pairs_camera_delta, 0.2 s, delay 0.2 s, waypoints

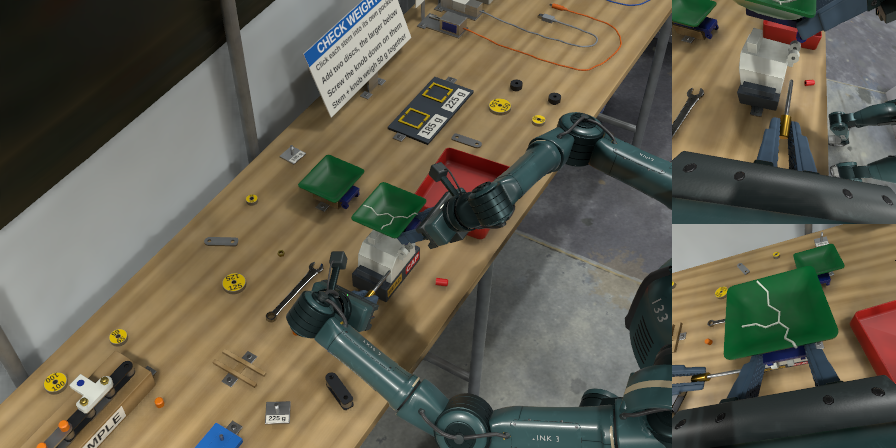R 143 8 1672, -57 20 80, 55 -63 55, 49. L 56 137 1626, 47 -5 88, 82 38 -42, 12. Base. Camera 1395, -6 -68 -73

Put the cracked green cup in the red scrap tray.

R: position x=+57 y=-41 z=+58 rotation rx=-2.0 ry=-0.3 rz=-5.8 grip=-9 | L: position x=+0 y=+0 z=+0 rotation rx=+0.0 ry=+0.1 rz=+0.2 grip=-12 | base forward=+0 left=+0 turn_left=+0.0
